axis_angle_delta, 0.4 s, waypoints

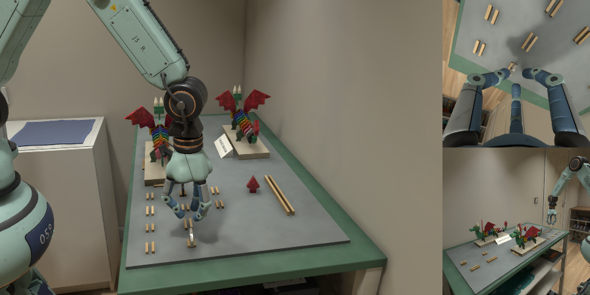R 437 -83 89, 1 1 -100, 99 12 1, 26, tips 0 -21 147, 18 10 146, -18 10 146. Base. Camera 425 -735 514, 11 91 -39, 99 -11 1

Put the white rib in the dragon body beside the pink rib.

position: 0.3 -1.4 -1.0; rotation: -0.33 0.08 -0.94 2.6; gripper: 2.6; thumb: 0.0 0.0 0.0; index: 0.0 0.0 0.0; middle: 0.0 0.0 0.0
base: 0.0 0.0 0.0
